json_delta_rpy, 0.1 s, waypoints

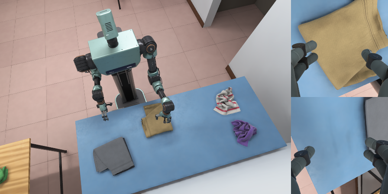R 314 -240 973, 42 -5 -91, 89 -14 42, 85, tips 0 -52 146, 12 51 147, -12 50 147. L 509 206 952, 9 -17 -98, -49 -86 11, 76, tips 0 47 146, 12 -46 147, -12 -46 146. Base. Camera 836 -9 2301, -39 10 -91, 32 95 -4

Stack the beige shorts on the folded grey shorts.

{"right": {"position": {"x": -0.1, "y": -0.1, "z": -0.1}, "rotation": {"roll": 0.1, "pitch": 0.0, "yaw": 0.0}, "thumb": {"thumb_x": 0.0, "thumb_y": 0.0, "thumb_z": 0.1}, "index": {"index_x": 0.0, "index_y": -0.6, "index_z": 0.3}, "middle": {"middle_x": 0.0, "middle_y": 0.5, "middle_z": -0.4}}, "left": {"position": {"x": 0.1, "y": -0.2, "z": 0.3}, "rotation": {"roll": -0.1, "pitch": 0.1, "yaw": 0.2}, "thumb": {"thumb_x": 0.0, "thumb_y": -0.1, "thumb_z": 0.2}, "index": {"index_x": 0.0, "index_y": -0.3, "index_z": -0.2}, "middle": {"middle_x": 0.0, "middle_y": -0.4, "middle_z": 0.3}}, "base": {"forward": 0.0, "left": 50.0, "turn_left": 0.0}}
